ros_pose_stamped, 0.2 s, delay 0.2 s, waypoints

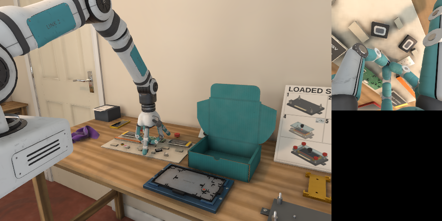R 677 -61 23, 0 0 -100, 14 99 0, 8, tips 0 -12 132, 105 -34 136, 8 10 132, -7 9 132, -109 -35 133. Base. Camera -210 -449 442, 91 32 -27, 32 -95 -4
pose: {position: {x: 0.6766, y: -0.0606, z: 0.0228}, orientation: {x: -0.069, y: -0.998, z: -0.001, w: 0.002}}
gripper: {position: 0.0076}
thumb: {thumb_x: 0.0000, thumb_y: -0.0117, thumb_z: 0.1321}
index: {index_x: 0.1052, index_y: -0.0341, index_z: 0.1360}
middle: {middle_x: 0.0076, middle_y: 0.0096, middle_z: 0.1319}
ring: {ring_x: -0.0067, ring_y: 0.0093, ring_z: 0.1323}
little: {little_x: -0.1087, little_y: -0.0352, little_z: 0.1330}
base: {forward: 0.0000, left: 0.0000, turn_left: 0.000}

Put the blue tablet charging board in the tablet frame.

pose: {position: {x: 0.6459, y: -0.0980, z: 0.0762}, orientation: {x: -0.122, y: -0.990, z: 0.001, w: -0.073}}
gripper: {position: 0.0057}
thumb: {thumb_x: 0.0000, thumb_y: -0.0110, thumb_z: 0.1317}
index: {index_x: 0.1091, index_y: -0.0351, index_z: 0.1330}
middle: {middle_x: 0.0068, middle_y: 0.0090, middle_z: 0.1315}
ring: {ring_x: -0.0058, ring_y: 0.0084, ring_z: 0.1317}
little: {little_x: -0.1057, little_y: -0.0340, little_z: 0.1355}
base: {forward: -0.0003, left: 0.0003, turn_left: 0.000}
